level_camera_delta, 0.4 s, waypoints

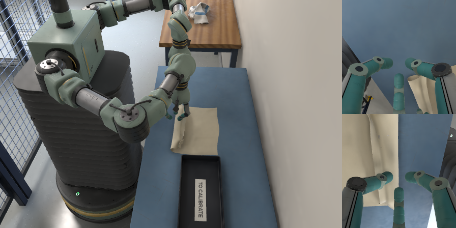R 1 798 821, -11 99 1, -80 -9 59, 24, tips 0 -20 147, 17 10 147, -18 10 146. L 24 768 1043, 0 100 0, 100 0 9, 25, tips 0 20 147, 17 -10 146, -18 -10 146. Base. Camera 1661, -1 69 72, 100 2 0

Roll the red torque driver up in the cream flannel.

R494514504500503500501t500498500i500500500m499500500 L499499501500500500501t500501500i500500500m499499500 B499501500
